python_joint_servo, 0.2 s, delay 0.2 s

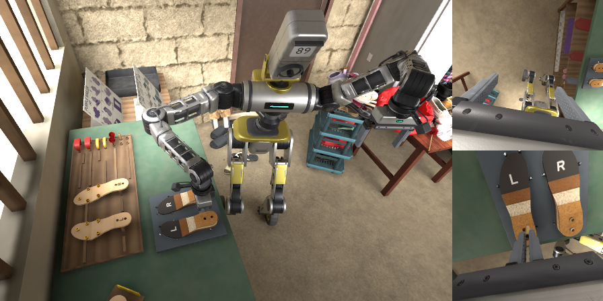R joints 86 62 -88 103 -92 89 116, 438 -302 903, -1 0 -100, -97 -25 1, 7. L joints 155 33 -131 80 139 -103 33, 412 231 1230, 0 0 -100, 0 -100 0, 110. Torso joints 377. Base. Camera 983 -289 1787, -69 7 -72, 4 100 6
right.servo_j([1.497, 1.077, -1.539, 1.790, -1.609, 1.554, 2.029])
right.gripper.move(0.007)
left.servo_j([2.700, 0.571, -2.281, 1.389, 2.421, -1.800, 0.574])
left.gripper.move(0.110)
torso.move(0.377)
base.move(0.000, 0.000, 0.000)

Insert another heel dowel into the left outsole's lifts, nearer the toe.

right.servo_j([1.477, 1.029, -1.543, 1.773, -1.629, 1.530, 2.052])
right.gripper.move(0.000)
